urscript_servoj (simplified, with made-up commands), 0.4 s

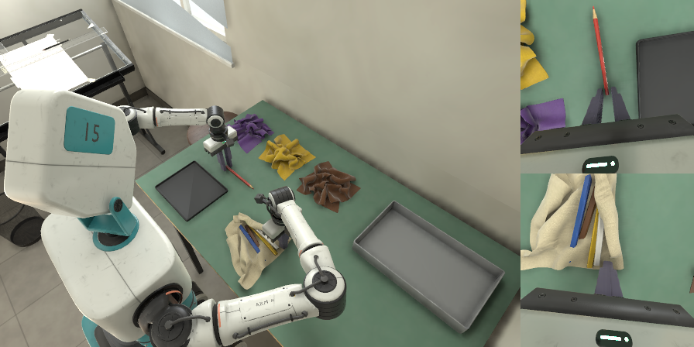R joints 93 33 -102 101 -90 79 -23, 453 -131 13, 0 0 -100, 100 1 0, 0. L joints 93 44 -102 79 94 -80 -54, 540 287 15, 0 0 -100, -100 -1 0, 20. Torso joints 273. Base. Camera 82 -532 1025, 40 52 -76, 74 -67 -7
right: servoj([1.6211, 0.5806, -1.7779, 1.7573, -1.5626, 1.3860, -0.4048])
right: rq_move(255)
left: servoj([1.6169, 0.7635, -1.7849, 1.3871, 1.6396, -1.3978, -0.9496])
left: rq_move(215)
set_torso([0.273])
set_base([0.000, 0.000, 0.0000])

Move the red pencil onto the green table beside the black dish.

right: servoj([1.6195, 0.5806, -1.7787, 1.7566, -1.5634, 1.3839, -0.4055])
left: servoj([1.6276, 0.7656, -1.7796, 1.3956, 1.6417, -1.4108, -0.9430])
set_base([0.000, 0.000, 0.0003])
